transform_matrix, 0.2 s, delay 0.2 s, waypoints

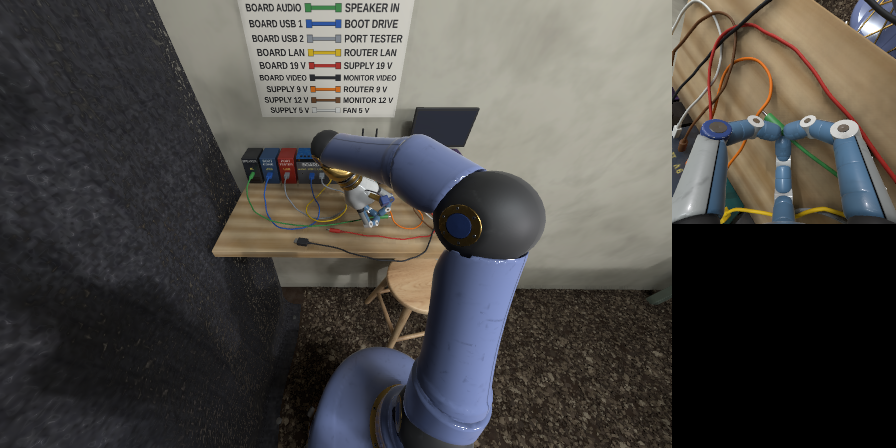R 488 31 17, 8 -54 -84, -12 83 -54, 5, tips 0 -12 131, 9 4 133, -9 4 132. Base. Head 0 44. Camera 22 151 440, 72 0 -69, 0 -100 0
matrix: -0.990 -0.116 0.082 0.488 -0.142 0.830 -0.539 0.031 -0.005 -0.545 -0.838 0.017; gripper: 0.005; thumb: 0.000 -0.012 0.131; index: 0.009 0.004 0.133; middle: -0.009 0.004 0.132
base: 0.000 0.000 0.000
head: -0.001 0.767

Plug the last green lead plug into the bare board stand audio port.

matrix: -0.990 -0.116 0.082 0.489 -0.141 0.830 -0.540 0.032 -0.005 -0.546 -0.838 0.030; gripper: 0.000; thumb: 0.000 -0.009 0.130; index: -0.001 -0.001 0.127; middle: 0.000 0.000 0.126
base: 0.000 0.000 0.001
head: -0.007 0.767
